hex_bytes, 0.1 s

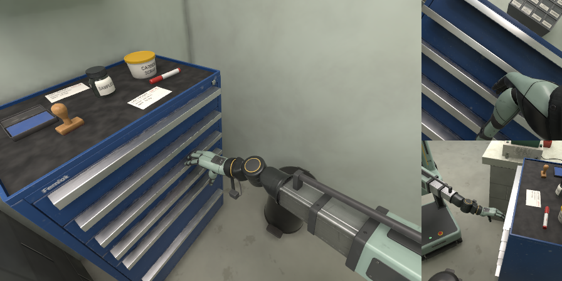R -74 560 448, -46 84 28, -72 -54 43, 96, tips 15 -12 123, 21 105 125, 4 101 127, -13 107 122. Camera 1268, -4 67 74, 100 6 0

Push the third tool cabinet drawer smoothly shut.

81C74275480080080000A800800800800800800800800800800800800
